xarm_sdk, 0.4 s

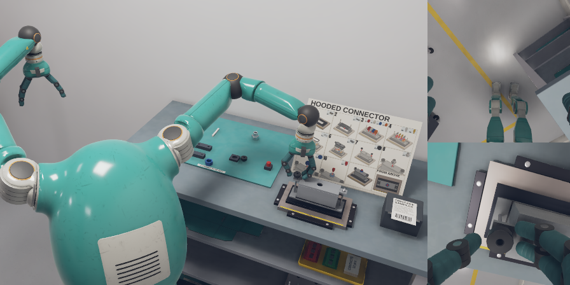R -75 -638 121, 0 1 -100, -54 -84 -1, 34, tips 0 -26 146, 12 24 147, -12 25 147. L 552 98 273, 0 0 -100, 0 -100 0, 126, tips 0 75 145, 12 -74 147, -12 -74 147. Base. Camera -999 208 1031, 73 -40 -55, -46 -89 4
right.set_servo_cartesian([-75.4, -637.8, 120.6, -179.5, 0.0, -33.0])
right.set_gripper_position(229)
right.move_thumb(0.0, -26.4, 145.7)
right.move_index(11.5, 24.3, 146.6)
right.move_middle(-11.5, 25.1, 146.7)
left.set_servo_cartesian([552.4, 98.2, 273.5, 180.0, -0.1, -0.1])
left.set_gripper_position(850)
left.move_thumb(0.0, 75.1, 145.4)
left.move_index(11.5, -74.1, 146.5)
left.move_middle(-11.5, -74.1, 146.5)
base.move(0.0, 0.0, 0.0)

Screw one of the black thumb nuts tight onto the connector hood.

right.set_servo_cartesian([-78.0, -637.6, 121.6, -179.6, -0.5, 18.0])
right.set_gripper_position(231)
right.move_thumb(0.0, -26.3, 145.8)
right.move_index(11.5, 24.3, 146.7)
right.move_middle(-11.5, 25.0, 147.0)
left.set_servo_cartesian([552.3, 98.1, 273.5, 180.0, -0.1, -0.1])
